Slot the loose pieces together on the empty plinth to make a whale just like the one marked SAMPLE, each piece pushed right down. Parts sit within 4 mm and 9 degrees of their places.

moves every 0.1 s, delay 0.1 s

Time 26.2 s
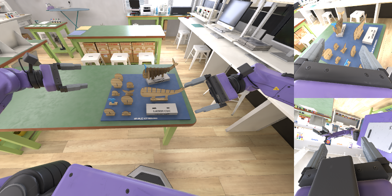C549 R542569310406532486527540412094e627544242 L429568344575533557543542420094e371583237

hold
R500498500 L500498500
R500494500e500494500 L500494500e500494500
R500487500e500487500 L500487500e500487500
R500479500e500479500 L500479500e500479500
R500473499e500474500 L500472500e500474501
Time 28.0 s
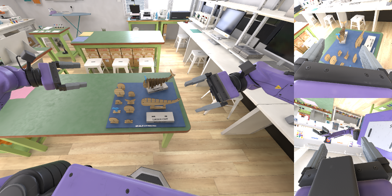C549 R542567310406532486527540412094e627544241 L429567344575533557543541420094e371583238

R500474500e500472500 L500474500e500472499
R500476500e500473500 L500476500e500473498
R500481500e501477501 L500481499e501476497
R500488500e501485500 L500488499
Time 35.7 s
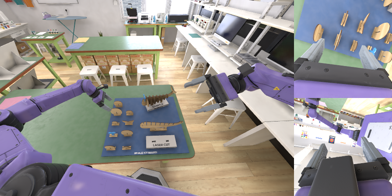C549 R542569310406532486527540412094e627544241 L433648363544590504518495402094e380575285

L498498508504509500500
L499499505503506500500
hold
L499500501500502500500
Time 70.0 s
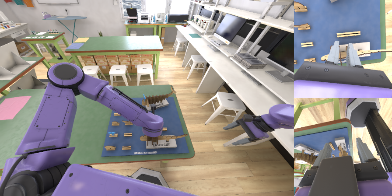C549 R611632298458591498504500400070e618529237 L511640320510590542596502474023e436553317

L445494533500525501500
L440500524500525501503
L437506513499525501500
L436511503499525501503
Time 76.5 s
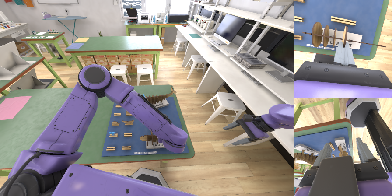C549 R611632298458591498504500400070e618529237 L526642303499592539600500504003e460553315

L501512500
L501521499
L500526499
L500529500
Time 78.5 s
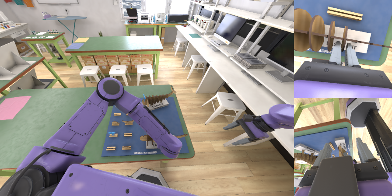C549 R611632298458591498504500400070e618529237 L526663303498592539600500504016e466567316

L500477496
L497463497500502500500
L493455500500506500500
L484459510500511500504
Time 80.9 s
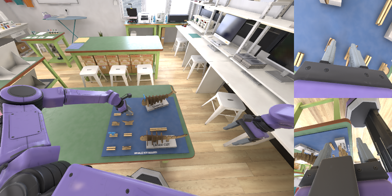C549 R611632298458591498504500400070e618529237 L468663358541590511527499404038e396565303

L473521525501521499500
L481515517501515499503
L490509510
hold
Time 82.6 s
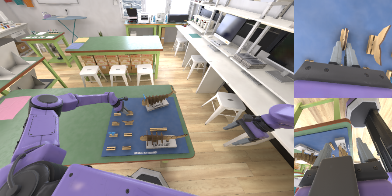C549 R611632298458591498504500400070e618529237 L459680367544590502504500400014e401580307

L500500500
hold
hold
L500498500
L501485499500499500500
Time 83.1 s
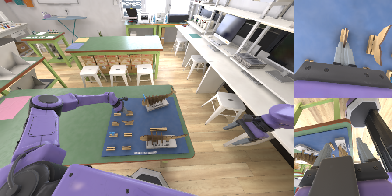C549 R611632298458591498504500400070e618529237 L459680367544590502504500400003e401581307

L505472497500497500500
L517468488500491500500
L530472478500484500500
L541477472500478500500
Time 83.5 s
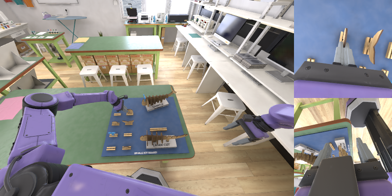C549 R611632298458591498504500400070e618529237 L460675366544590503506500400003e399576306

L546479470500475500500e512461505
L547480471499475500500
L545480471499476500500
L544481471499476499500e535459511
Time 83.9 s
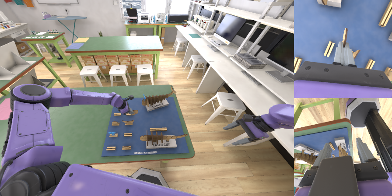C549 R611632298458591498504500400070e618529237 L475667357541590515533501405003e401565307

L543481470499475500500e530472509
L544481469499474500500
L545481470500474499500
L546480470501474499500
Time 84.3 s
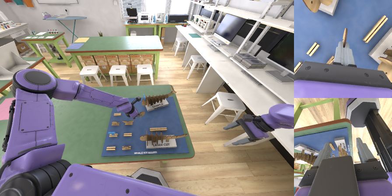C549 R611632298458591498504500400070e618529237 L489660347535591524557500418003e412554310

L546481469501474499500
L546481468501473499500
L546482466501473499500
L545483464500474500500
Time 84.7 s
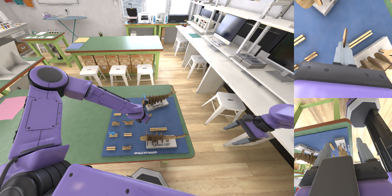C549 R611632298458591498504500400070e618529237 L502655338528590533576500435003e423554314

L543484463500474500500
L542486461500474500500
L541488459500474500500
L539490456500474500500
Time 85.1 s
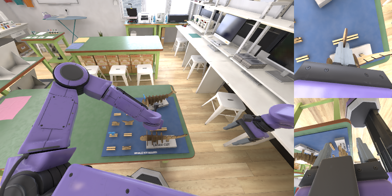C549 R611632298458591498504500400070e618529237 L518649325516590541593500464003e441553317

L536491454500475500500
L530495455500477500500
L522498460500481500500
L513501472500487500500
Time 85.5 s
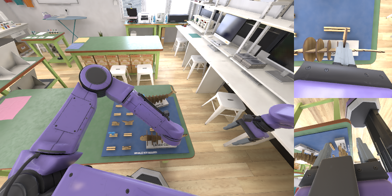C549 R611632298458591498504500400070e618529237 L530646311503590544600500492003e462554314

L506501485
L502501494
hold
hold
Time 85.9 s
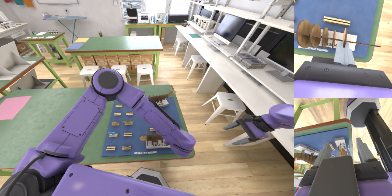C549 R611632299458591498504500400070e618529237 L534646304498590544600500503003e469555312

hold
L500505500
L500511500
L500518500500499500500
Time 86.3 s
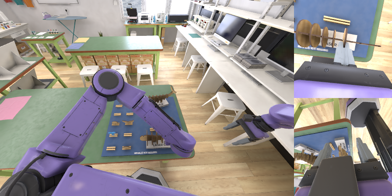C549 R611632298458591498504500400070e618529237 L534647303498590544600500503003e470555312

L500522500
L500525500
L500526500
L500526500
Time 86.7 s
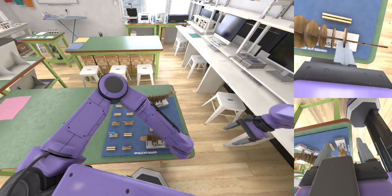C549 R611632298458591498504500400070e618529237 L534654303498590544600501504003e472559312

L500525500
L499523500
L500520500
L500514500
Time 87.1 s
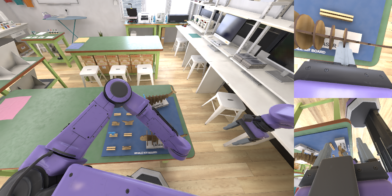C549 R611632298458591498504500400070e618529237 L534662303498590544600500504003e474565312

hold
hold
hold
hold
L500502500499500500513
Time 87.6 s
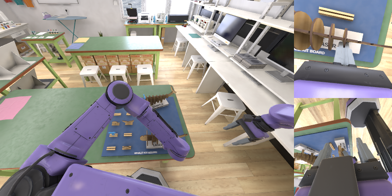C549 R611632299458591498504500400070e618529237 L534664304498590544600500504003e475567312

hold
hold
hold
L499491498
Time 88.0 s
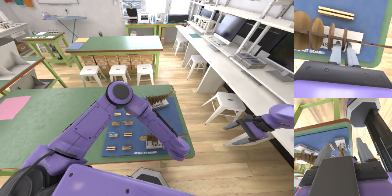C549 R611632298458591498504500400070e618529237 L534665303498590544600500504016e475567312

L499477495
L496462494500502500500
L490452496500506500500
L478452503500512500504
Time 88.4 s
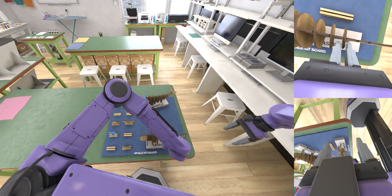C549 R611632298458591498504500400070e618529237 L534659302498590544600500504016e473564313

L465459512500517500500
L453470520500522501500
L445481524500524501500
L442490525500525501504
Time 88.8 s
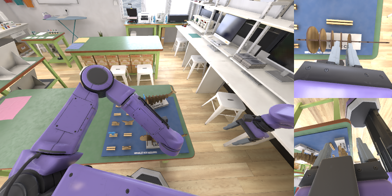C549 R611632299458591498504500400070e618529237 L526646304504590543600500491020e458552315

L441497525500525500500
L441503524500525500500
L441507524499524500500
L441511523499524501505e418501470
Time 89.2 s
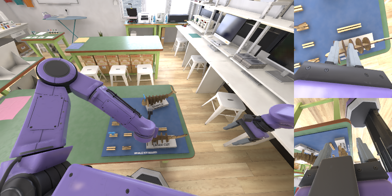C549 R611632298458591498504500400070e618529237 L508643313516590541593500463024e429548314

L441513523499524501500e424503463
L442516523500525500500e431505458
L443517522500525500500
L444519522500525500504
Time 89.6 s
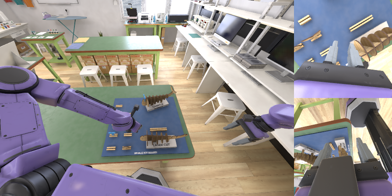C549 R611632298458591498504500400070e618529237 L488647321526590534579500439029e403549303

L444521522500525500500
L447522521500524500500
L450521521500522500500e500485490
L453519521501520501505e493500491
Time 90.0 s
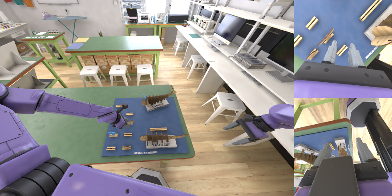C549 R611632298458591498504500400070e618529237 L468654328536590523555499417033e391548291

L451520523501520501500e475527483
L449524522501522501500
L446528519500525500500
L446529518499525499500
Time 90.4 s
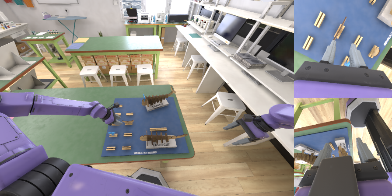C549 R611632298458591498504500400070e618529237 L451661336539591515535501406038e384553287

L453528516499523499500
L463524513500518500503
L478517509501512500500
hold
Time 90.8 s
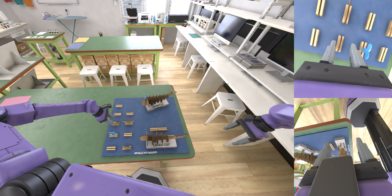C549 R611632298458591498504500400070e618529237 L436670341543590503510499400041e380566284

L496503502
hold
hold
hold
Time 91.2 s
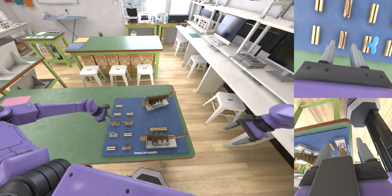C549 R611632298458591498504500400070e618529237 L433672343543590502504500400041e380568285

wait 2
L500511500500501501487
L500522500500501501473
L500530500
L499529500
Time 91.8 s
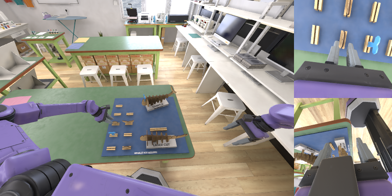C549 R611632299458591498504500400070e618529237 L433675343542591502504500400014e382568287

L499520500
hold
L500503500
L500501500500499500486
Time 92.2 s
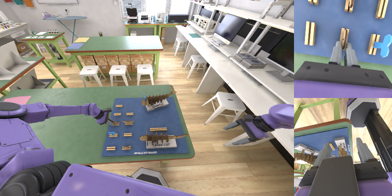C549 R611632298458591498504500400070e618529237 L433682342542591501503500400014e384571290

hold
hold
L500500500500500500500
L500498499
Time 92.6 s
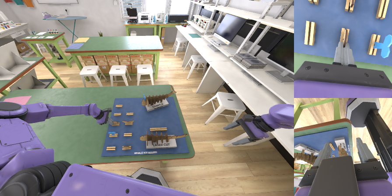C549 R611632298458591498504500400070e618529237 L433683343542591502504500400003e384571291

L501484499
L504468499500498500500
L516454495500491500500e488477478
L530448490500483500500e491471479
